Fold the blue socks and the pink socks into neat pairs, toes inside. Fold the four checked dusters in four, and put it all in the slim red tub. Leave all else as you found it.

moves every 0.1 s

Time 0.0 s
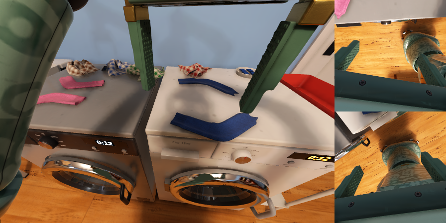C540 R506519282500600500592500460110e569490256 L402511302501600500592499461110e468487296 E523540

R500499499 L500499499
R500498499 L500498499
R499493498e499488492 L499493498e499494498
R499487497501500500500e498479487 L499488497501500500500e498488495
R498481496e497473484 L499482496e498483492
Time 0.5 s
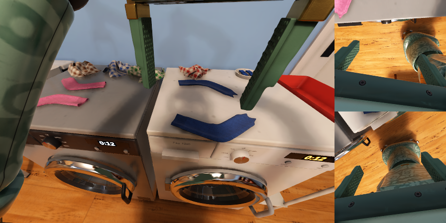C540 R507519283501600501592500460110e569489255 L403510303501600501592500461110e468487297 E523540

R499478498e495472484 L500478498e498479490
R499473499e493470483 L500474499e497475487
R499474499e493472485 L499474499e496476488
R499477499e494475488 L499477498e497478489
R500479500e495477490 L500479499e498479490
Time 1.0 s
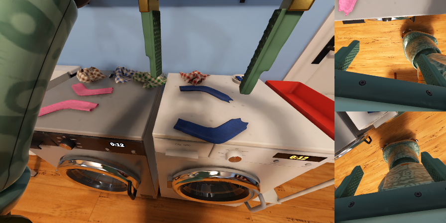C540 R509517289500600501592500460110e568486253 L405509308501600501592500461110e469487297 E523540

R500479499e495477490 L500479500501500499500e498479490
R500480499e495477490 L500480499e498479491
R500479499e495477490 L500479499e498479491
R500480500e495478492 L500480500500500500500e499480491
R500479500e494478492 L500479500e499479491
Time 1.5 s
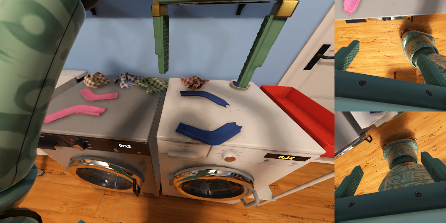C540 R512518295501600500592500460110e568485254 L408510315501600501592499461110e471488298 E523540

R500478500e494477491 L500478500e498479491
R500478499e494477491 L500478499e498479491
R500479500e494479492 L501480499e498479492
R500480500e494479493 L501480500500500500500e498479492
R500480500e494479493 L500479501e498480493
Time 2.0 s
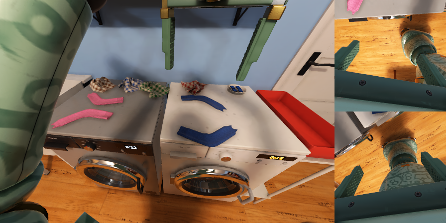C540 R515519301501600500592500460110e567485255 L410511320501600501592499461110e472488299 E523540

R500480500e494479493 L500479501e497480493
R500481500e494480494 L500481500e498481493
R500482501e494481495 L500482500e498482494
R500482501500500500500e495481495 L501482501e498482495
R500485501e497482496 L501485501499500500500e500484497
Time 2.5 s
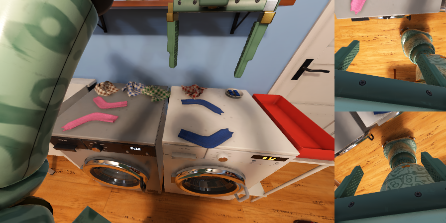C540 R517520306501600500592500460110e566486257 L413512326501600501592499461110e473489300 E523540

R500491501e498487498 L501491500e501489499
R501497501e499494499 L500497500
L500500501
hold
hold
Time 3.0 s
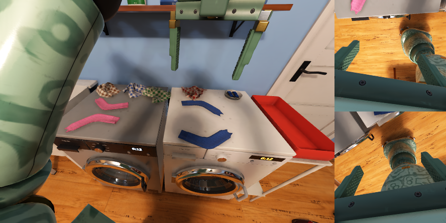C540 R518522308501600500592499460110e566485257 L413514328501600500592499461110e473489301 E523540

R499498498500500500500
hold
B501498501
B504496503
R501499499 B507493506
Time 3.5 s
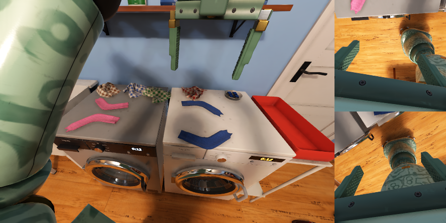C540 R517522308501600500592499460110e566485257 L413514328501600500592499461110e473489301 E523540

B510490508
B513486510
B516484513
B518481515
B520479516
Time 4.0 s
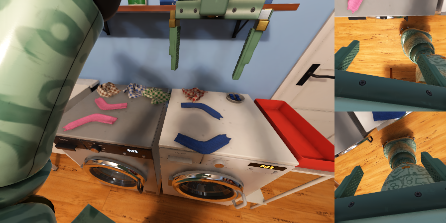C540 R518522308501600500592499460110e565485257 L413514328501600500592499461110e473489301 E523540

B522477518
B524476519
B525475520
B526474521
B526473521
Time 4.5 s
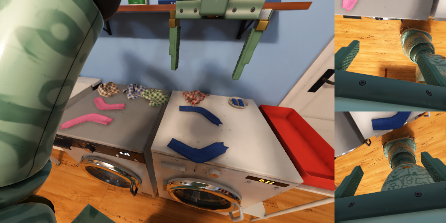C540 R518522308501600500592499460110e565485256 L413514328501600500592499461110e472489301 E523540

B527472521
B527473521
L500499499 B527473521
B526474521
B525475520
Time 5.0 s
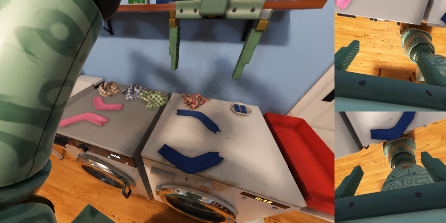C540 R518522308501600500592499460110e566485257 L413513328501600500592499461110e473489301 E523540

B523476519
B521478517
B520480516
B518482514
B515485512
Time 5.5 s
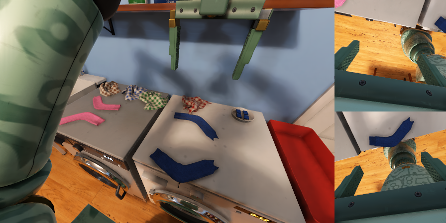C540 R518522308501600500592499460110e565485257 L413513327501600500592499461110e472489301 E523540

B511488509
B509491507
B506494505
B503497503
hold
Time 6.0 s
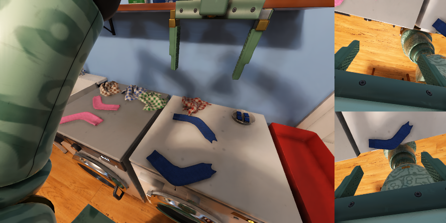C540 R518522308501600500592499460110e566485257 L413513327501600500592499461110e473489301 E523540

hold
E497502
E479513
E451530
E425545
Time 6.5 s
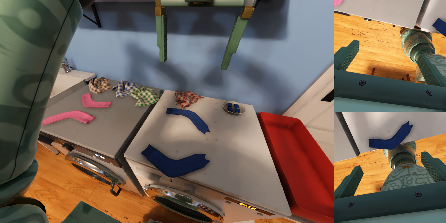C544 R509520310501600500596499471110e563484266 L403512318501600500596499472110e466488299 E517544

E416551
E430542
hold
hold
hold
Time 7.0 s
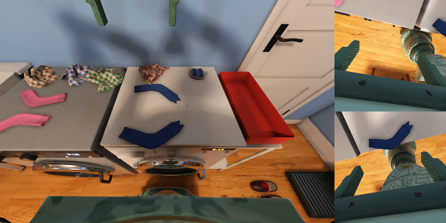C554 R486517312501600500600499499110e550481285 L382509290501600500600499500110e448485289 E500554

hold
hold
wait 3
R500500499500500501500
R499500499499501502500
R497500498498502504500e504500501
